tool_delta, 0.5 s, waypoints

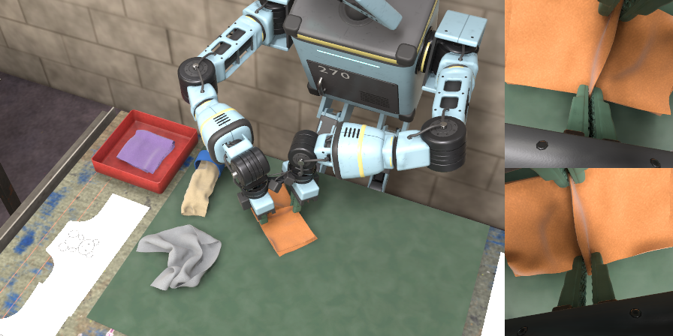R -18 1275 944, 11 99 4, 39 -1 -92, 8. L 69 1276 977, -9 100 -3, -40 -1 92, 4. Base. Camera 2158, -3 75 66, 100 3 0

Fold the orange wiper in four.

R505500455500501500496 L504501455500501500496 B500500500
